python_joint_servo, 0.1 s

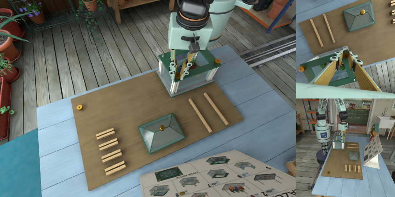R joints -17 35 112 0 33 159, 704 209 176, 0 0 -100, 62 -78 0, 24. Torso joints 167. Base. Camera 1098 393 680, -37 -34 -86, -66 75 -1
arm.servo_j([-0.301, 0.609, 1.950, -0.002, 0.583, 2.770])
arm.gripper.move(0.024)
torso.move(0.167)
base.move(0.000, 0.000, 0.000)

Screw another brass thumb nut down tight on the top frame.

arm.servo_j([-0.301, 0.608, 1.949, -0.002, 0.584, 2.780])
arm.gripper.move(0.034)
